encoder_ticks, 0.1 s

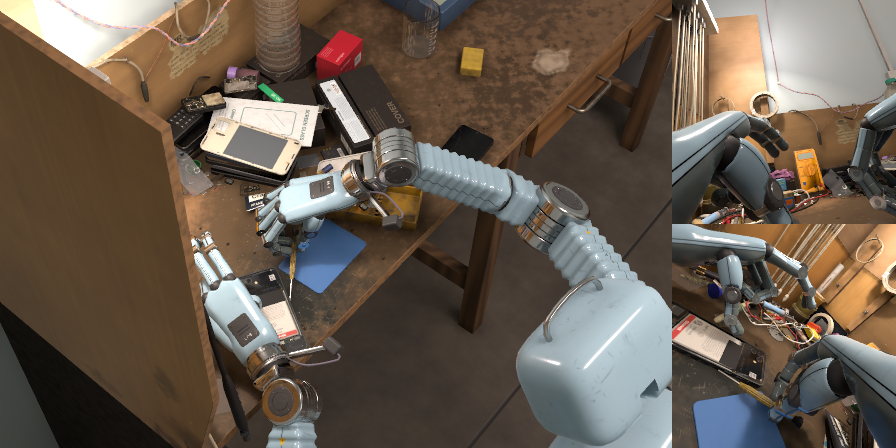R joints 97 52 -34 81 76 -70 -1, 772 -47 794, 1 1 -100, 71 70 1, 2, tips 18 79 127, 24 98 127, 5 97 127, -11 109 123, -28 111 106. L joints 65 51 -22 109 2 -37 80, 791 79 835, 59 -55 -59, -73 -6 -68, 108, tips 14 -29 126, 25 -155 128, 6 -155 127, -9 -63 72, -21 -61 62. Torso joints 70. Camera 79 683 2145, 39 -47 -79, -77 -64 0
3149,2639,1666,2968,2913,1247,2036,2,18,79,127,24,98,127,5,97,127,-11,109,123,-28,111,106,2782,2629,1795,3294,2066,1632,2962,108,14,-29,126,25,-155,128,6,-155,127,-9,-63,72,-21,-61,62,70

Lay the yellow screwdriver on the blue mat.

3162,2638,1668,2960,2917,1238,2036,0,19,85,125,24,95,126,5,92,125,-11,108,122,-27,111,106,2782,2628,1795,3294,2066,1632,2962,108,14,-29,126,25,-155,128,6,-155,127,-10,-63,71,-20,-61,62,70
